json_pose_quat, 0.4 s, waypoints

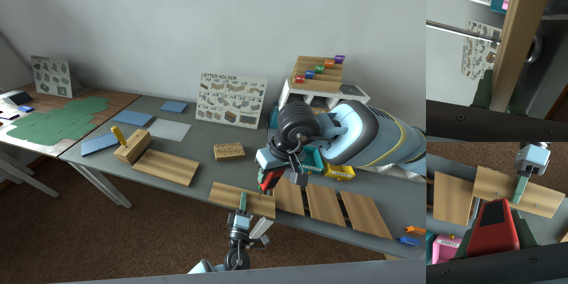R 408 -189 958, 0 0 -100, -19 98 0, 42. L 424 -139 795, 95 -30 1, 1 -1 -100, 16. Base. Head -3 45. Camera 181 -4 1345, 71 -4 -70, -5 -100 0
{"right": {"position": [0.408, -0.189, 0.958], "rotation": [0.002, -0.096, 0.995, 0.000], "gripper": 0.042}, "left": {"position": [0.424, -0.139, 0.795], "rotation": [0.419, -0.418, 0.564, -0.576], "gripper": 0.016}, "base": [0.000, 0.000, 0.000], "head": [-0.052, 0.778]}

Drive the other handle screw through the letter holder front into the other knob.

{"right": {"position": [0.407, -0.189, 0.952], "rotation": [0.002, -0.095, 0.996, -0.001], "gripper": 0.032}, "left": {"position": [0.425, -0.139, 0.795], "rotation": [0.420, -0.417, 0.565, -0.575], "gripper": 0.000}}
